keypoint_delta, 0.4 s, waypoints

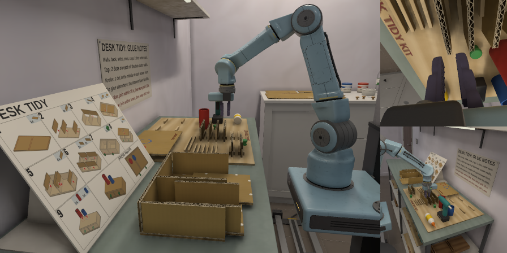R 151 249 1124, 1 100 0, -99 1 16, 15. Base. Camera 1205, -1 26 96, 100 3 0

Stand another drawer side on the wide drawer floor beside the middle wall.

R496550499500500501500500501 B500500500
